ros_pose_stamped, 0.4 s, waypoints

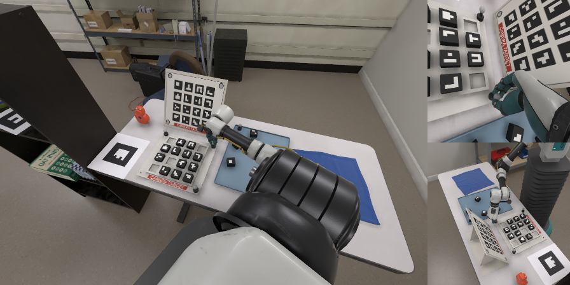R 389 -481 49, -26 9 -96, 91 -31 -27, 7, tips 15 35 124, 24 58 126, 5 58 125, -10 42 56, -22 41 52. Base. Head -50 51. Camera 42 -64 732, 40 -48 -78, -77 -64 0
pose: {position: {x: 0.3891, y: -0.4808, z: 0.0493}, orientation: {x: -0.806, y: -0.576, z: 0.079, w: 0.114}}
gripper: {position: 0.0075}
thumb: {thumb_x: 0.0147, thumb_y: 0.0355, thumb_z: 0.1237}
index: {index_x: 0.0245, index_y: 0.0578, index_z: 0.1256}
middle: {middle_x: 0.0052, middle_y: 0.0581, middle_z: 0.1246}
ring: {ring_x: -0.0103, ring_y: 0.0420, ring_z: 0.0562}
little: {little_x: -0.0217, little_y: 0.0413, little_z: 0.0515}
base: {forward: 0.0000, left: 0.0000, turn_left: 0.000}
head: {pan: -0.874, tilt: 0.891}

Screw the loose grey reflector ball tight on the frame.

pose: {position: {x: 0.3901, y: -0.4812, z: 0.0497}, orientation: {x: -0.976, y: -0.164, z: 0.025, w: 0.138}}
gripper: {position: 0.0000}
thumb: {thumb_x: 0.0181, thumb_y: 0.0583, thumb_z: 0.1141}
index: {index_x: 0.0211, index_y: 0.0439, index_z: 0.1199}
middle: {middle_x: 0.0053, middle_y: 0.0477, middle_z: 0.1192}
ring: {ring_x: -0.0100, ring_y: 0.0419, ring_z: 0.0565}
little: {little_x: -0.0210, little_y: 0.0404, little_z: 0.0524}
base: {forward: 0.0010, left: -0.0001, turn_left: 0.000}
head: {pan: -0.883, tilt: 0.893}
